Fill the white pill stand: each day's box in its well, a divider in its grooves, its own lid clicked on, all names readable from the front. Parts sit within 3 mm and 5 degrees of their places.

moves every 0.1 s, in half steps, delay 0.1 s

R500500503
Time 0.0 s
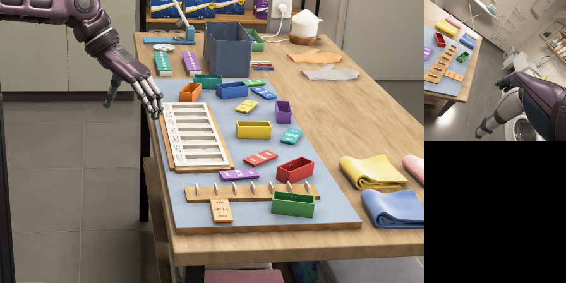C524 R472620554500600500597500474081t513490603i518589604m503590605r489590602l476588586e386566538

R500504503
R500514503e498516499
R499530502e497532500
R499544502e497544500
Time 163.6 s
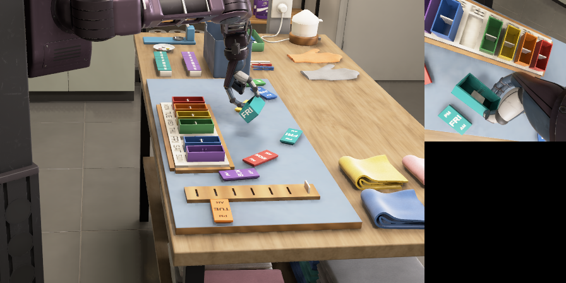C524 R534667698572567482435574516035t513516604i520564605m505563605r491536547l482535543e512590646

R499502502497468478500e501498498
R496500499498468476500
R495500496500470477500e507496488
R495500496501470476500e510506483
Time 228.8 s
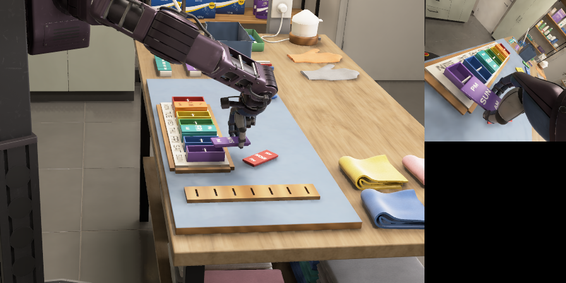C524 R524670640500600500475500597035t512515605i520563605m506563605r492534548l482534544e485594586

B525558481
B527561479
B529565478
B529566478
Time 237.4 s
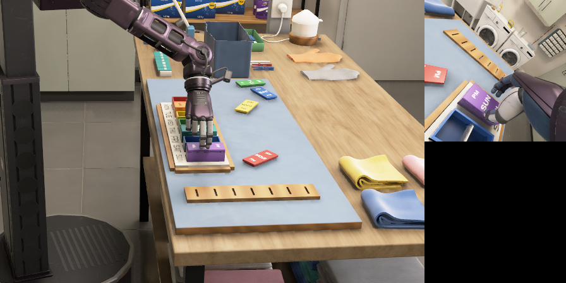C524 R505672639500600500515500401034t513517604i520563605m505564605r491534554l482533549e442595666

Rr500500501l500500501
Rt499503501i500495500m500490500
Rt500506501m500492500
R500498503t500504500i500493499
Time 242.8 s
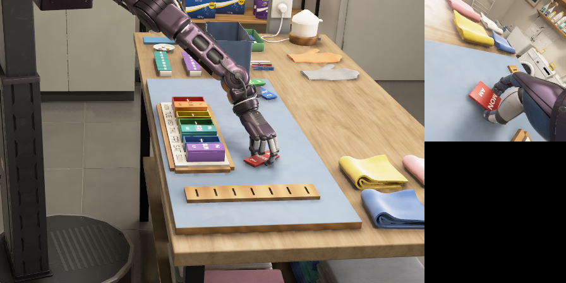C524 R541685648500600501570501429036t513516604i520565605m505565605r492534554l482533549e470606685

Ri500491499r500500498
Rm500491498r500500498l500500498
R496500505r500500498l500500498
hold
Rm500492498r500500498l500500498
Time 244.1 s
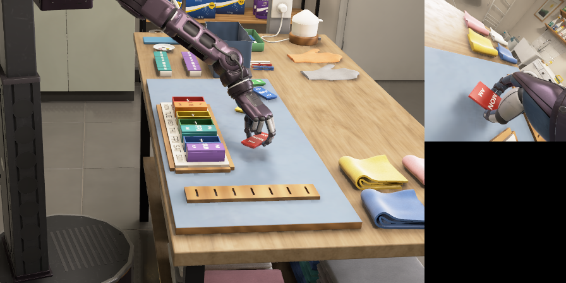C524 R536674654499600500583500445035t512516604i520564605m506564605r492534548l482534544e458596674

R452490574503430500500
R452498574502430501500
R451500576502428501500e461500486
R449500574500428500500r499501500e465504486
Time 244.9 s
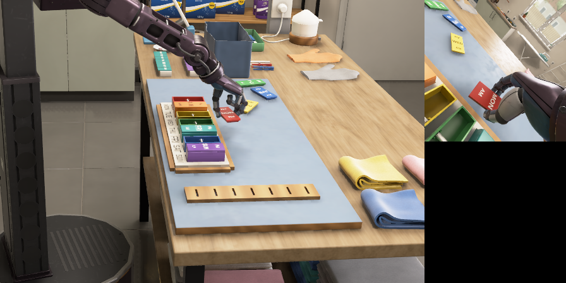C524 R517671683500600499592500539035t512516604i520564605m506564605r491536547l482535543e439594665

R451498576502428501500
R452498574500430500500
R452500574500428500500
R453500572502430501500
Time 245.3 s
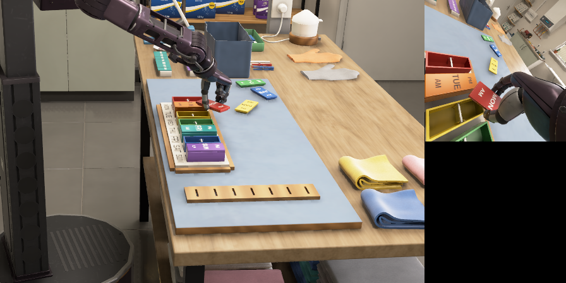C524 R508670697500600499562500578035t512516604i520564605m506564605r491536547l481535543e438595664

R453500572502430501500
R453500572502428501500
R456500569499432502500
R458502563499440502500t502515497
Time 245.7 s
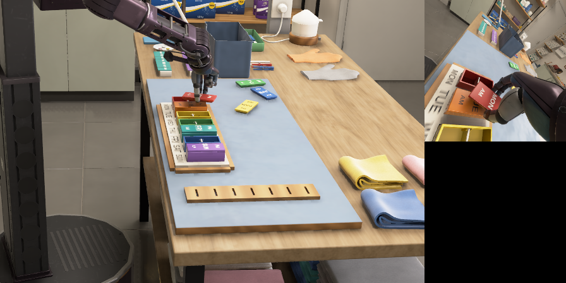C524 R498670712501600500517500599035t512516604i520564605m506564605r491536547l481535543e443595666

R467506548500454500500
R481510528502474501500
R493510512502490501500
R498504503
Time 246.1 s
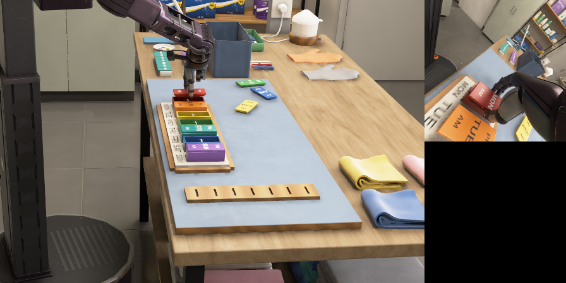C524 R492672721500600500484500599035t513516604i520564605m506564605r491536547l481535543e450594669

R499500502
hold
hold
R498504503
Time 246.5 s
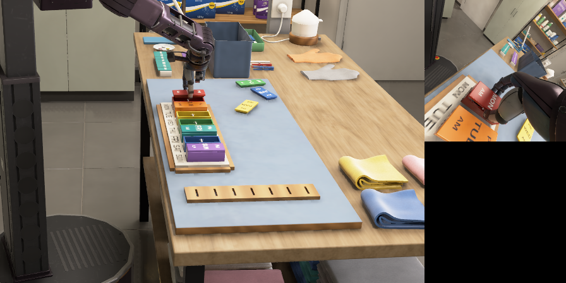C524 R492672722500600500483500599035t513516604i520564605m506564605r491536547l481535543e451594669

R498510506500502500500
R498512506
R498510503
R499506502
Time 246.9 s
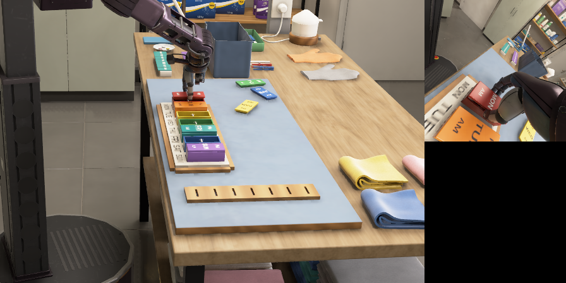C524 R492674722500600500484500599035t513516604i520564605m506564605r491536547l481535543e452594670

R499506502
R499506502
R499506502
hold
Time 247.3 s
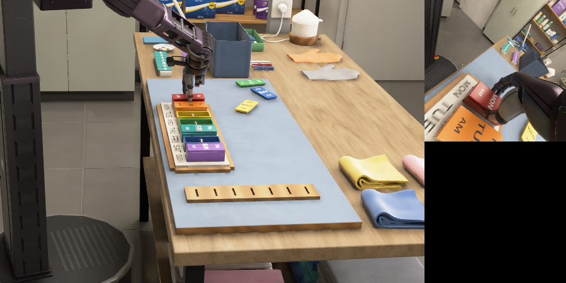C524 R491676722500600500484500599035t513516604i520564605m506564605r491536547l481535543e452594670

hold
hold
Rt501508499i499496499m500496499
Rt500499500i500499500m500499500
Rt500498500i500502500m500502500
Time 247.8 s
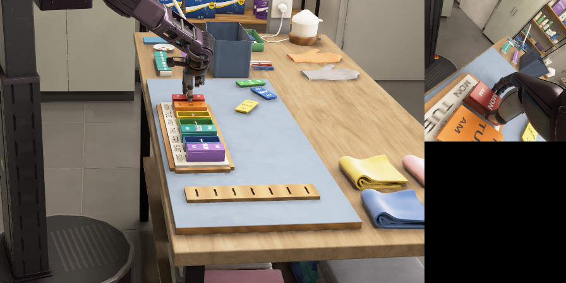C524 R491676722500600500484500599036t513516605i520564605m506564605r491536547l481535543e453594670

Rt500497500i500504500m500504500
Ri500503500m500503500
Rt500498500m500501500
R499490502r500498502l500500501
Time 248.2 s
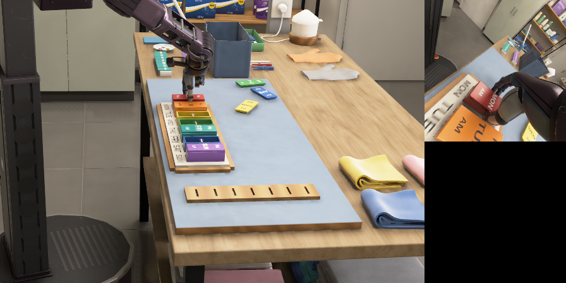C524 R491676722500600500484500599043t513513605i520567605m506568605r491536547l481535543e453594670

R499476502r500498505l501498504
R499474502t500512500i500488500m499488500r501499508l501498507
R499484502
Rt500512500i500488500m500488500
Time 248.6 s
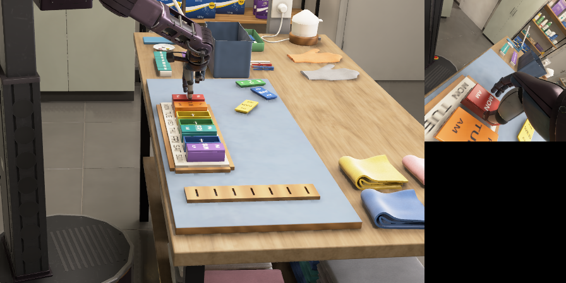C524 R491672722500600500484500599026t513520605i520559606m505559605r492534554l482533549e450594669

Rt500504499i500497499m500498499r500500501
Rt500503500i500497500m500497500
Rt500503499i500497499m500498499
Rt500501500i500498500m500498500
Rt500504499i499497500m500498500
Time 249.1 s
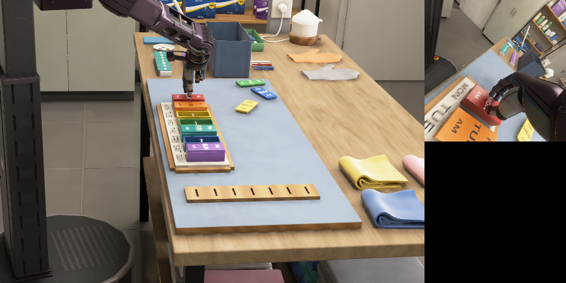C524 R491672722500600500484500599016t513526604i520553605m505554605r492534555l482533550e450594669

R499502502t500499500i500501500m500501500
R498508503i500501500m500500501
R498512503t500498501
R499514502
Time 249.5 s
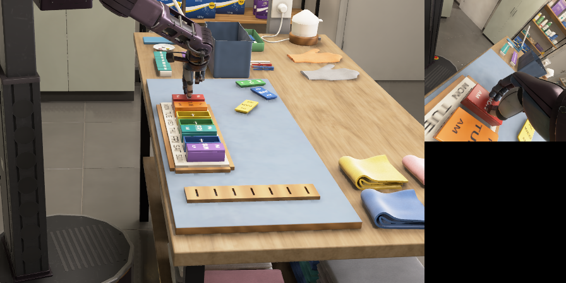C524 R491673722500600500484500599014t513526604i520553605m505553605r492534555l482533550e451594669

R499512502
Rm500501500
hold
hold
R500500500t500497500i500503500m500503500
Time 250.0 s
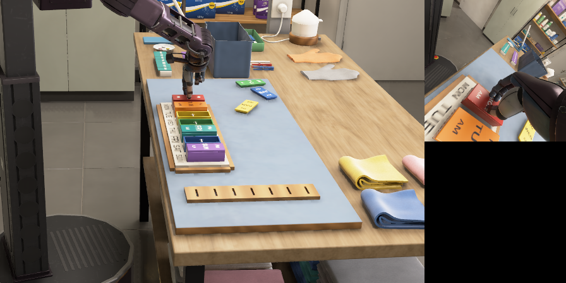C524 R491674722500600500484500599015t513526604i520553605m505553605r492534555l482533550e451594670

R503488502500502500500t500496500m500502500
R515482514500510500500
R528482529500520500500t500496500i500504500m500504500
R556488549500534500500i500503500
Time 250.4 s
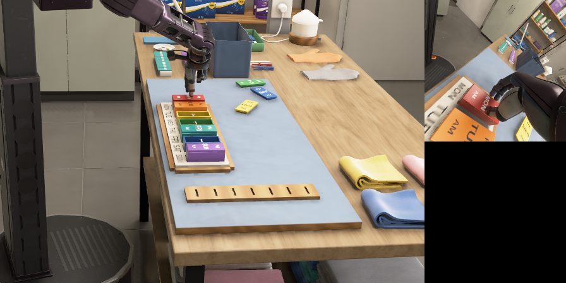C524 R493672724500600500489500599021t513522604i520556605m505555605r492534555l482533550e451594670

R580496567500548500500t500495500i500506500m500506500
R592500577500556500500i500504500
R595500576500558500500t500494500i500505500m500505500
R597496577501558498500t500495500i500504500m500505500
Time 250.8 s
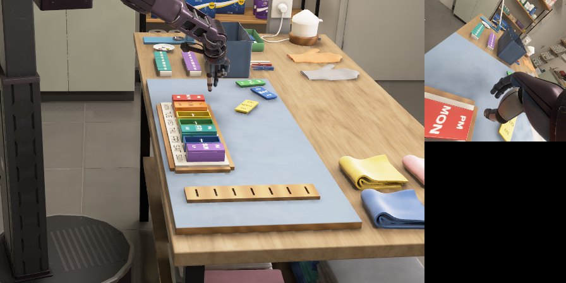C524 R509671736499600500522501598031t513518604i520562605m505561605r492534555l482533550e461593676

R596496579500558497500t500495500i500505500m500505500e568498569
R596500579500558497500t500495500i500505500m500505500e566504575
R595506581501558498500t500495500i500505500m500504500
R594518578500558497500i500503500m500503500
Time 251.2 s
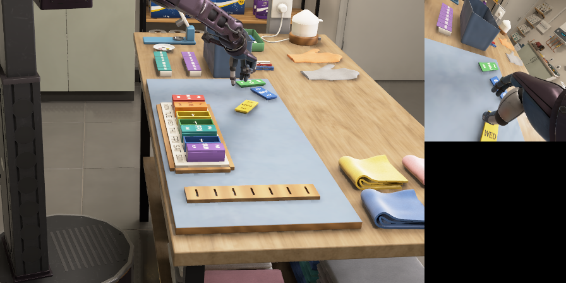C524 R529671752499600500559501581044t512512604i520567605m505568605r492534555l482533550e476593689

R590530573500556497500
R571532558500544497500
R548526539500530497500
R524514518500516497500
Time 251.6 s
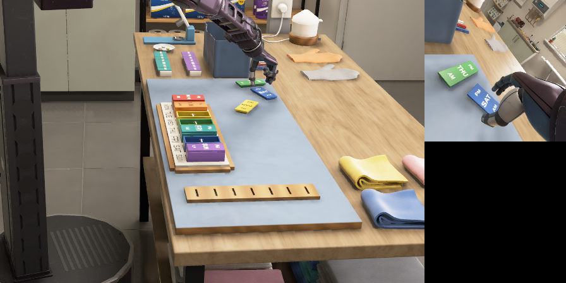C524 R546677765499600500582501557048t512509604i520570605m505570605r492534555l482533550e487597709

hold
hold
hold
hold
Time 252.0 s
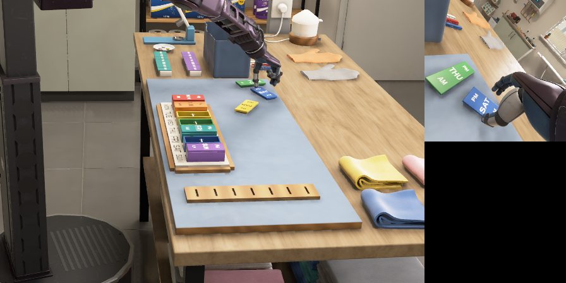C524 R548678766499600500585500553048t512509604i520570605m505570605r492534555l482533550e488599713

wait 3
R496498499
hold
R497498500
hold
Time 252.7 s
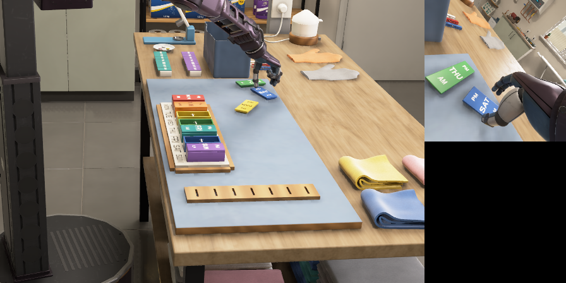C524 R548678766500600500585500553048t512509604i520570605m505570605r492534555l482533550e488599712

hold
R499514502500498500500
R499530504501496498500
R499534504
R499526502
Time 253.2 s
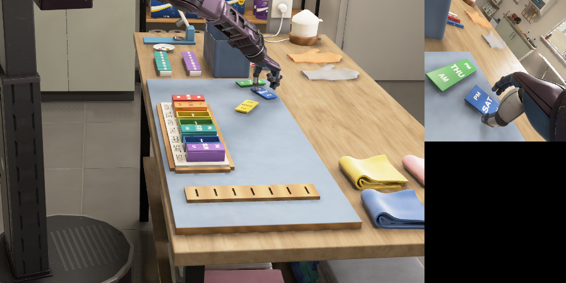C524 R548683767500600500584500554048t512509604i520570605m505570605r492534555l482533550e489602714

R497516500
R497508500
hold
hold
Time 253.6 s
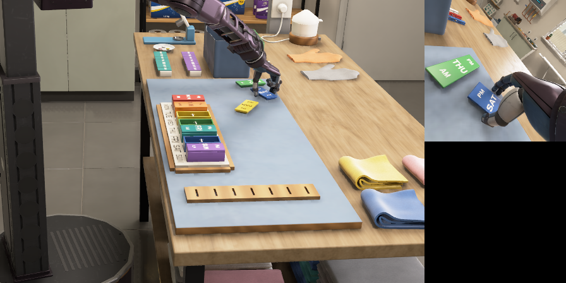C524 R548685767500600501584500554048t512509604i520570605m505570605r492534555l482533550e489604715

Rt500507500i500494500m500494500
Rt500513500i500488500m500488500
Ri500488500m500488500
Rt501502500i500501500m500500499
Rt501508498i499500499m500500498r500500499l500500499
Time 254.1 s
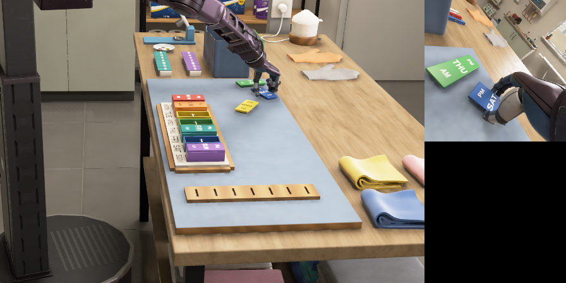C524 R548685767500600501584500554036t512514605i520562606m505563606r492534555l482533550e489604715

Rt502515497i499497499m500497498r500500497l500500498
Rt501515497i499494499m500494499
Ri499491499m500492499l501500498
Rt501514498r500500498l501500498
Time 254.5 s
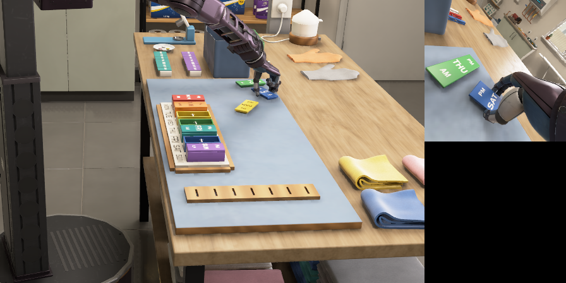C524 R548685767500600500584500554036t513516604i520564605m506564605r492534553l482533548e489604715

Rm499492498r500500498
Ri500492499r500500498l500500498
hold
R497492500r500500498l500500498
R497480500
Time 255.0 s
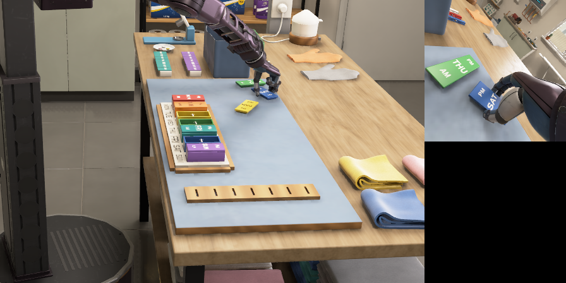C524 R548685767500600500584500554036t513516605i520563605m505563605r492534550l482533545e489604715

R496462492500504500500
R488448476500512500500t500515497r499501498l500501499e492466461
R477442450500526500500
R466442422500540500500
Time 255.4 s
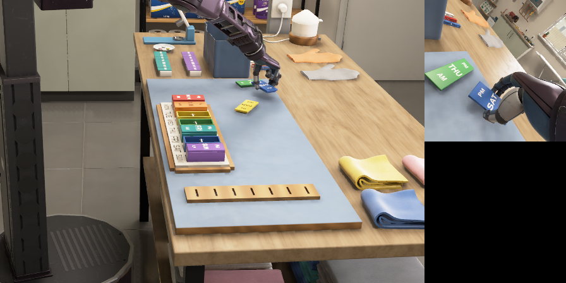C524 R547678763500600500587500550036t512515605i520563605m505563605r492534548l482534544e488600711

R459456402500550500500
R456476392500554500500
R456492392499554502500
R455498394499554502500
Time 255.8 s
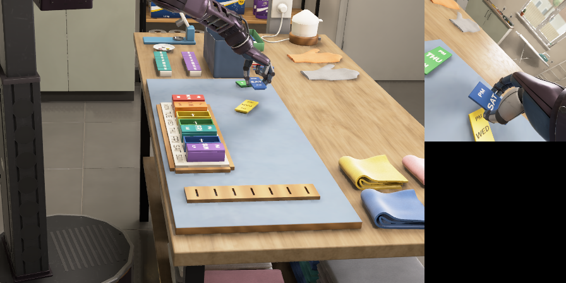C524 R539670743500600501599499517035t512515605i520563605m505563605r491535548l482534543e479596693

R454500391499556502500
R454500391500556500500
R454500391500556500500
R454500391499556502500
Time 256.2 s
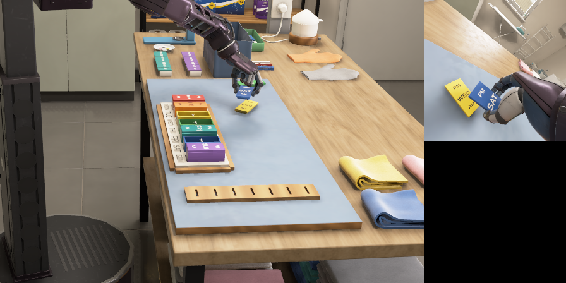C524 R530670721501600501598500478035t512515605i520563605m505563605r491535548l482534543e468596681

R456500392499556502500
R457500393499556502500
R457500393499556502500
R457500393499554502500
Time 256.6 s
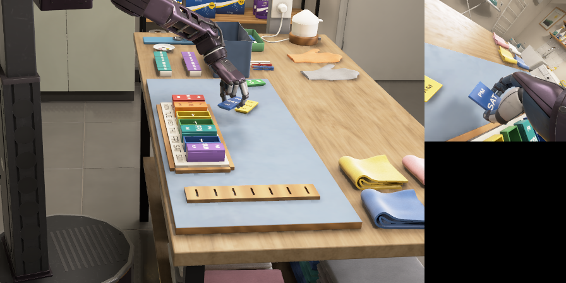C524 R521670699500600501581500442035t512515605i520563605m505563605r491535548l482534543e457595673

R455500394499554502500
R456500392500554500500
R457500393500556500500
R457498393499554502500e465500486
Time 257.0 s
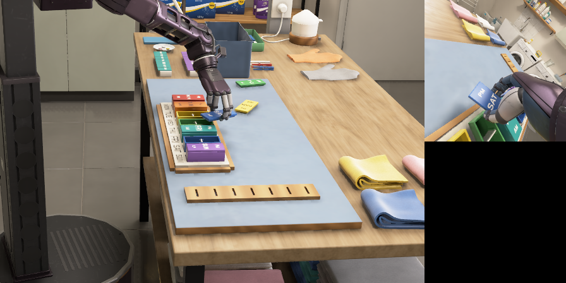C524 R512670676500600501553501416035t512515605i520563605m505563605r491535548l482534543e448593668

R460498400499552502500e470502490
R461502411499546502500e479502494
R472506434498536499500e491500498
R485510464498520499500
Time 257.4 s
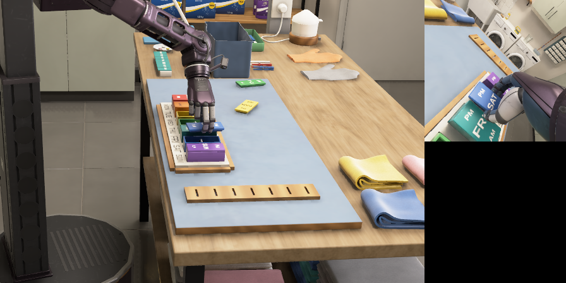C524 R504671657500600501521501402035t512515605i520563605m505563605r491535548l482534543e441592665

R495508486497508500500
R498504499499502502500
hold
hold
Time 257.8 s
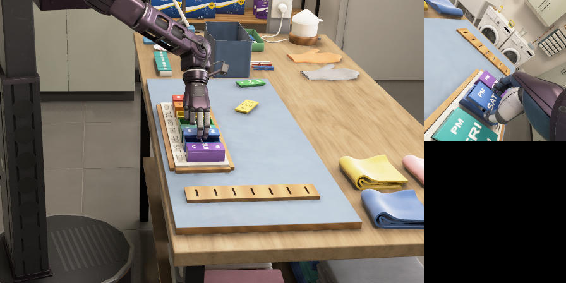C524 R502672653500600500515500401035t512515605i520563605m505563605r491535548l482534543e442592665

Rt502515497r500501499l500501499
hold
hold
R502498504
hold
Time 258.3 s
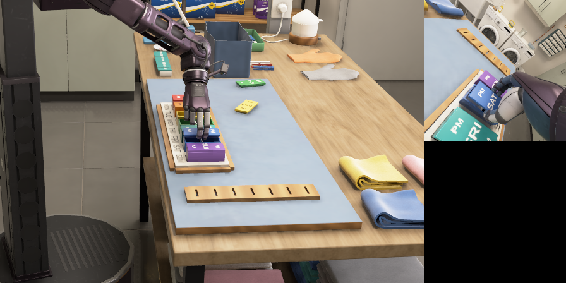C524 R502672653500600500515500401035t512515605i520563605m505563605r491535547l482535543e442592665

hold
R500500503
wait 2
R502506501500502500500
R502512501
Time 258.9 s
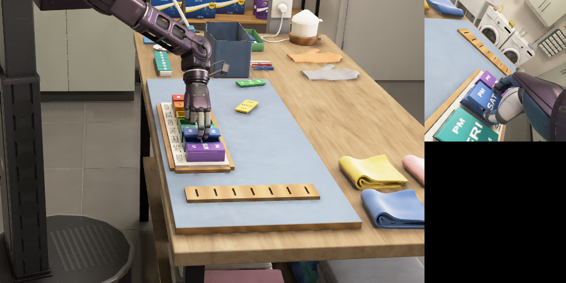C524 R503672653500600500515500401035t512515605i520563605m505563605r491535547l482535543e442593666

R502514501500502500500
R500512503
R500508503
R500506503
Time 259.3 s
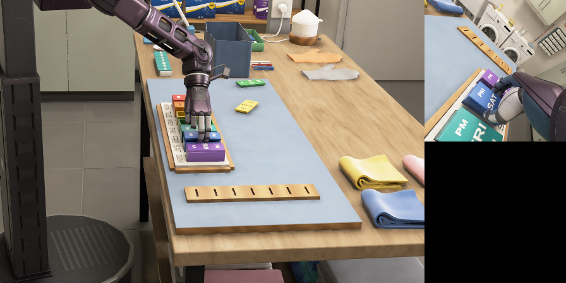C524 R503675653500600500514500401035t512515605i520563605m505563605r491535547l482535543e444593667

hold
hold
hold
Rt501508499i499496500m500497500
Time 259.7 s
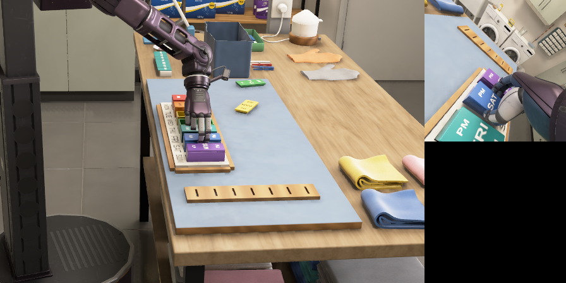C524 R503676653500600500514500401035t512515605i520563605m505563605r491535547l482535543e445593667

Rt501500500i500499500m500499500
Rt500498500i500502500m500502500
Rt500497500i500503500m500503500
R499500502t500498500i500503500
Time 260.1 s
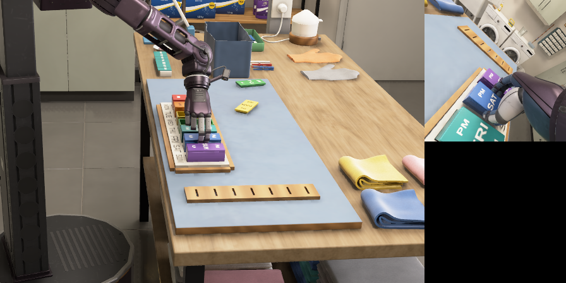C524 R503676653500600500514500401038t512514605i520564606m505564605r491535547l482535543e445593667

Rm500503500
Rt500499500
Rm500503500
R499492502
R499478502m500504500
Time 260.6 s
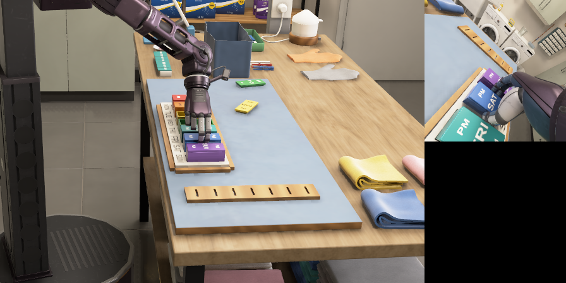C524 R503676654500600500514500401042t512512605i520567606m505565605r491535547l482535543e445593667

R499472502t501512500i500488500m500489501r500498509l501498508
R499482502m500488500
Rt500512500i500488500m500488500r500499507
Rt500505500m500494500
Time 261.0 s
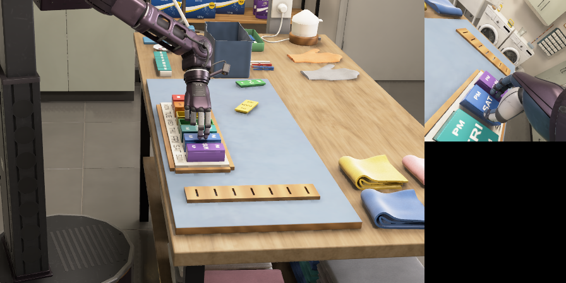C524 R503672653500600500514500401027t513520605i520558606m505559606r492533554l482533548e442592666

Rt500501499i500498499m500499499
Rt501507498i499496499m500496499r500500499l500500499
R500502503t500501500i500500499m500499500r500501500
R500508503i500501500r500501500
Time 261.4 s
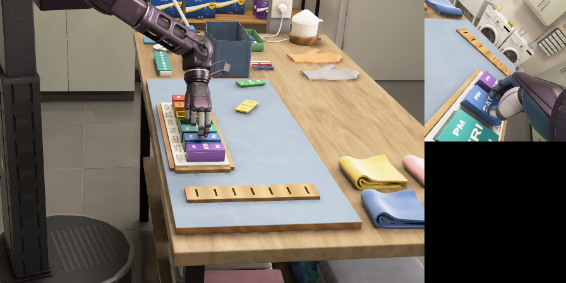C524 R503672653500600500514500401015t513526604i520552605m505554605r492534555l482533550e442592666

R499512502r500500501
R500512500l500500501
R499512502
hold
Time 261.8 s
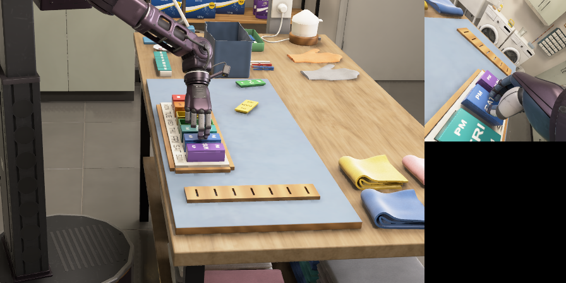C524 R503673653500600500514500401014t513526604i520553605m505553605r492534556l482533550e443593666

Rm501500500
hold
Rt499498500
R500508500t499496501i500502501m500503501
R500500500t499495501
R499490502
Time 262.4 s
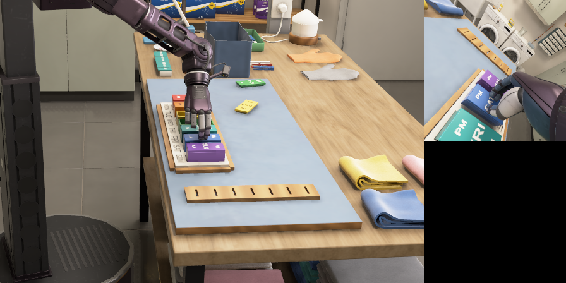C524 R503674653500600501514501401015t513526604i520553605m506553605r492534556l482533550e444593666

R499482502t500495500i500503500m500503500
R499476502t500499500i500501500m500501500
R498482503t500501500m500499500
Rt500502500i500499500
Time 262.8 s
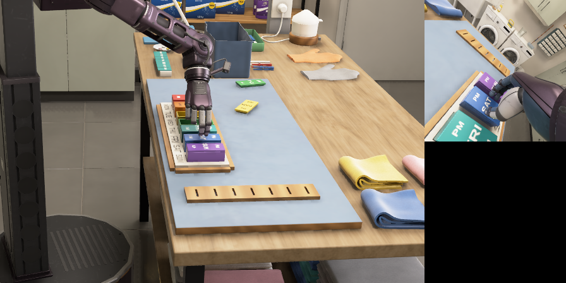C524 R503670653500600500514500401022t512522605i520556606m506556606r492534556l482533550e442592666

hold
hold
hold
B501503500
B504513500
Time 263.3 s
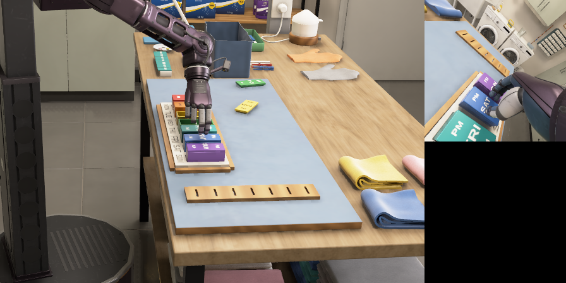C524 R503670653500600500514500401019t512523605i520555606m506555606r492534556l482533550e441592665

B507526500
B511539501
B514550501
B515556501
